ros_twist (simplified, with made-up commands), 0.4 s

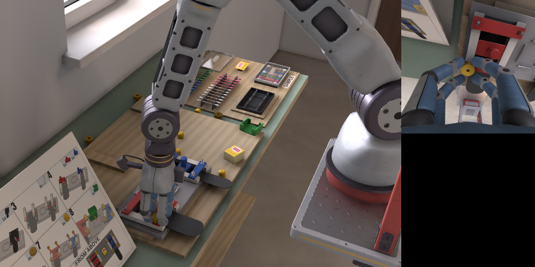R 648 200 75, 0 0 -100, 22 -98 0, 11, tips 19 -13 146, 18 14 146, -18 13 146, -18 -14 146. Camera 245 1003 899, 30 -77 -56, -91 -40 6

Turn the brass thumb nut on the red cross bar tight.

twist: {linear: {x: 0.000, y: 0.000, z: 0.000}, angular: {x: 0.00, y: 0.00, z: 2.24}}
gripper: {position: 0.012}
thumb: {thumb_x: 0.000, thumb_y: 0.000, thumb_z: 0.000}
index: {index_x: 0.000, index_y: 0.000, index_z: 0.000}
middle: {middle_x: 0.000, middle_y: 0.000, middle_z: 0.000}
ring: {ring_x: 0.000, ring_y: 0.000, ring_z: 0.000}
